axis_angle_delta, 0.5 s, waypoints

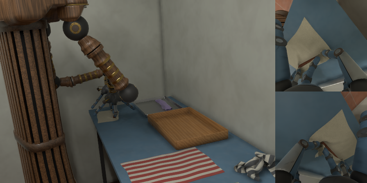R 482 112 41, 7 16 -98, 41 89 17, 18, tips 0 -19 179, 146 0 158, 0 19 179, -146 0 157. L 559 272 41, -8 -16 -98, 42 89 -17, 17, tips 0 18 179, 146 0 157, 0 -19 179, -146 0 157. Base. Camera -579 -1548 725, 59 76 -26, 77 -63 -8

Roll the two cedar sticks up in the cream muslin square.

right position: -3.3 1.2 3.3; rotation: -0.86 0.40 -0.31 4.7; gripper: 4.2; thumb: 0.0 -1.2 0.0; index: 0.0 0.0 0.0; middle: 0.0 1.2 0.0; ring: 0.0 0.0 0.0
left position: -2.5 1.9 3.3; rotation: 0.88 -0.43 -0.20 4.6; gripper: 4.2; thumb: 0.0 1.2 0.0; index: 0.0 0.0 0.0; middle: 0.0 -1.2 0.0; ring: 0.0 0.0 0.0
base: 0.0 0.0 0.0
